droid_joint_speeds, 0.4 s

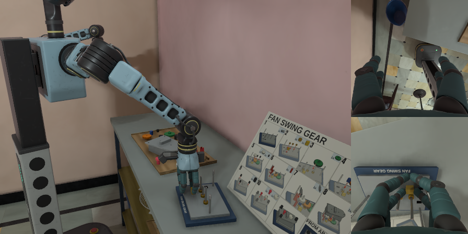R joints 50 106 -92 94 100 -49 -80, 252 -599 45, 0 0 -100, 44 90 0, 0, tips 19 -6 130, 19 8 131, -19 16 131, -19 -15 131. L joints 114 89 -96 129 -78 103 -48, 342 334 297, 0 0 -100, 0 -100 0, 112, tips 19 66 131, 19 -66 131, -19 -66 131, -19 66 131. Torso joints 743. Base. Camera -240 -1246 555, 54 78 -31, 82 -57 -1

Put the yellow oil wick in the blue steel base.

[-0.01, -0.02, -0.02, -0.02, 0.00, 0.02, 0.00, 1.00, 0.000, 0.000, 0.000, 0.000, 0.000, 0.000, 0.000, 0.000, 0.000, 0.000, 0.000, 0.000, 0.00, 0.00, 0.00, 0.00, 0.00, 0.00, 0.00, 0.00, 0.000, 0.000, 0.000, 0.000, 0.000, 0.000, 0.000, 0.000, 0.000, 0.000, 0.000, 0.000, 0.000, 0.000, 0.000, 0.000]
